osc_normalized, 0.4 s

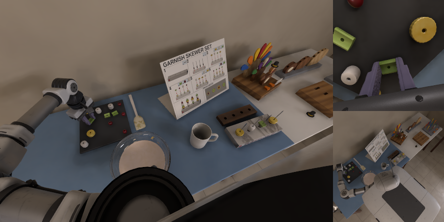R 752 186 26, 0 1 -100, -76 65 1, 27. Base. Head -22 52. Camera 240 -28 606, 57 -23 -79, -38 -93 0

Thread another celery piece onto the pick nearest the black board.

[-0.028, -0.042, 0.285, 0.000, 0.000, 0.014, 0.55, 0.000, 0.000, 0.000, 0.000, 0.000]
